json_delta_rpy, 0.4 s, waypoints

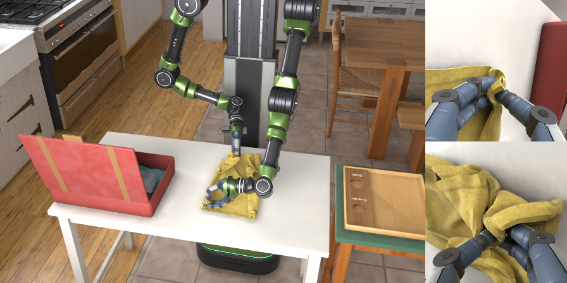R 248 7 36, 46 11 -88, -85 -22 -47, 0, tips 0 -4 145, 12 3 146, -12 4 148. L 560 -43 31, 6 -74 -67, -3 -67 74, 0, tips 0 3 146, 12 -8 146, -12 -10 146. Base. Camera 1871 318 1232, -80 -21 -56, -24 97 -1

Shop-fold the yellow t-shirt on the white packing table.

{"right": {"position": {"x": 0.5, "y": 0.0, "z": 0.3}, "rotation": {"roll": 0.4, "pitch": -0.4, "yaw": -0.7}, "thumb": {"thumb_x": 0.0, "thumb_y": 30.9, "thumb_z": -20.6}, "index": {"index_x": 0.0, "index_y": -23.8, "index_z": -14.2}, "middle": {"middle_x": 0.0, "middle_y": -27.8, "middle_z": -16.5}}, "left": {"position": {"x": -0.4, "y": 15.4, "z": 3.8}, "rotation": {"roll": -0.1, "pitch": -1.8, "yaw": 1.8}, "thumb": {"thumb_x": 0.0, "thumb_y": -30.7, "thumb_z": -21.5}, "index": {"index_x": 0.0, "index_y": 23.9, "index_z": -13.3}, "middle": {"middle_x": 0.0, "middle_y": 24.8, "middle_z": -12.8}}, "base": {"forward": 0.2, "left": 0.0, "turn_left": 0.0}}
